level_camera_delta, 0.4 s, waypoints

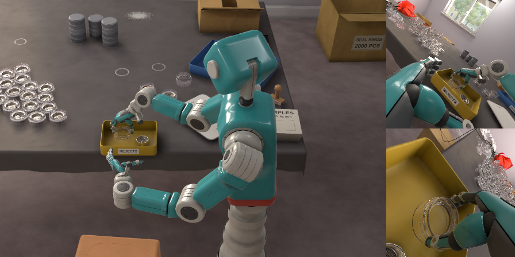R -193 1279 1564, -1 100 0, -100 -1 5, 51, tips 10 2 83, 16 63 83, 4 63 83, -6 27 41, -14 26 37. L -152 1181 1332, 49 0 87, 87 -3 -49, 63, tips 10 24 69, 14 -87 70, 3 -88 71, -8 -88 68, -20 -83 54. Camera 1311, 2 63 78, 100 -4 0

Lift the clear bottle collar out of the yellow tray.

R500482499500500500485t501518499i499490501m500491499r500500497l500500498 L500500500t500500500i500500500m500501500l500500499
